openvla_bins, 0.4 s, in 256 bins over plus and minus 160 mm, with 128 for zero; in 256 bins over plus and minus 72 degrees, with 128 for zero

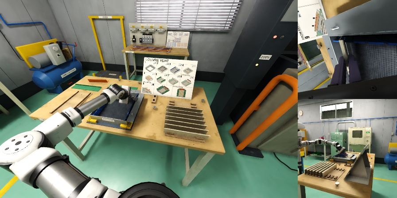R -138 -18 780, 15 9 98, -14 99 -7, 7. Base. Head 0 39. Camera 551, 0 -78 -63

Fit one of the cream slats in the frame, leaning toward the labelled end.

131 130 149 128 128 128 0 128 128 128 128 128
